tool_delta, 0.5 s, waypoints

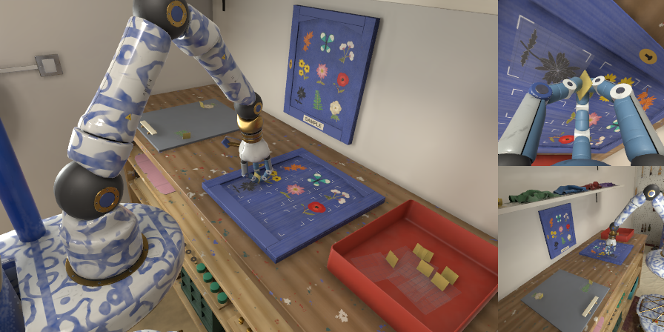R 45 557 819, 14 98 11, 80 -18 58, 0, tips 0 -6 145, 5 6 145, -6 6 144. Base. Camera 593, 2 53 85, 100 -3 0

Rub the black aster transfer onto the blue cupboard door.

R499493494459500500516t500519488i479485482m520485484 B500499500
